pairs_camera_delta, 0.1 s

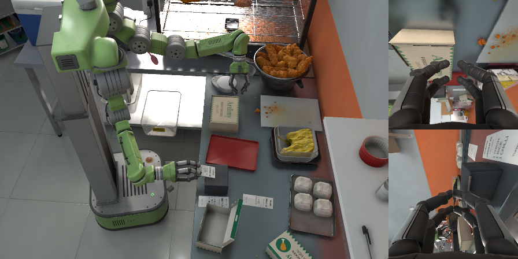R 15 174 1529, 99 -7 12, -5 64 77, 0, tips 18 -5 147, 18 6 147, -18 7 146, -18 -5 146. L 225 -195 1796, 4 92 39, 100 0 -10, 14, tips 18 15 146, 18 -15 146, -18 -15 147, -18 15 147. Base. Camera 1391, -1 -64 -77

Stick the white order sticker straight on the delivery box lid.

R: position x=+12 y=-13 z=-4 rotation rx=+0.0 ry=-0.6 rz=-1.8 thumb thumb_x=+0 thumb_y=+9 thumb_z=-4 index index_x=+0 index_y=-13 index_z=-6 middle middle_x=+0 middle_y=-11 middle_z=-5 ring ring_x=+0 ring_y=+12 ring_z=-6 | L: position x=+0 y=+0 z=+0 grip=+1 thumb thumb_x=+0 thumb_y=-1 thumb_z=+0 index index_x=+0 index_y=+0 index_z=+0 middle middle_x=+0 middle_y=+0 middle_z=+0 ring ring_x=+0 ring_y=+0 ring_z=+0 | base forward=+0 left=+0 turn_left=+0.0
